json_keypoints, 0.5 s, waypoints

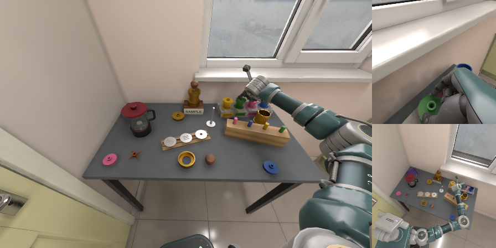R 679 -490 124, 58 13 -80, 22 -98 0, 21, tips 15 21 125, 15 72 126, 6 43 74, -9 40 66, -21 39 59. Base. Head -13 44. Camera 133 -24 519, 70 -16 -70, -22 -97 0
{"arm": {"points": [608.9, -506.1, 219.7, 674.5, -470.3, 123.6, 683.4, -510.5, 123.6], "thumb": [14.9, 21.5, 124.6], "index": [14.9, 72.0, 125.9], "middle": [6.4, 43.4, 74.4], "ring": [-9.5, 40.0, 66.4], "little": [-20.9, 39.3, 59.5]}, "base": [0.0, 0.0, 0.000], "head": [-0.226, 0.769]}

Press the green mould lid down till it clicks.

{"arm": {"points": [608.7, -505.7, 214.4, 675.0, -473.1, 118.3, 682.5, -506.8, 118.2], "thumb": [15.1, 25.9, 124.6], "index": [15.0, 67.0, 125.9], "middle": [6.3, 43.5, 74.6], "ring": [-9.5, 40.0, 66.5], "little": [-20.6, 39.3, 59.6]}}
